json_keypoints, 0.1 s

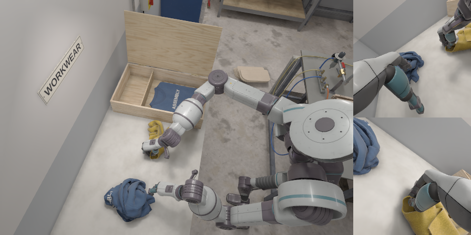R 808 -29 870, -1 1 -100, 100 0 -1, 0, tips 22 51 151, 29 70 154, 6 71 153. L 659 215 981, 0 0 -100, -100 0 0, 119, tips 21 13 152, 30 -130 154, 6 -130 154. Base. Camera 626 497 2146, 5 -54 -84, -98 -19 6
{"right": {"points": [808.5, -29.3, 989.9, 797.7, -28.7, 870.0, 817.7, -28.7, 869.9], "thumb": [22.0, 50.6, 151.2], "index": [29.2, 70.2, 153.6], "middle": [6.0, 71.1, 153.2]}, "left": {"points": [658.9, 214.5, 1101.0, 589.5, 214.5, 981.0, 728.5, 214.6, 981.1], "thumb": [21.4, 13.5, 151.9], "index": [29.9, -129.6, 153.6], "middle": [5.8, -130.1, 154.5]}, "base": [0.0, 0.0, 0.000]}

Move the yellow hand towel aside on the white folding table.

{"right": {"points": [809.0, -29.7, 987.2, 798.2, -29.2, 867.2, 818.2, -29.2, 867.1], "thumb": [25.8, 78.1, 139.1], "index": [29.0, 50.8, 145.3], "middle": [6.5, 62.1, 149.1]}, "left": {"points": [659.6, 214.5, 1100.5, 590.1, 214.5, 980.5, 729.1, 214.5, 980.5]}, "base": [0.1, 0.1, 0.000]}
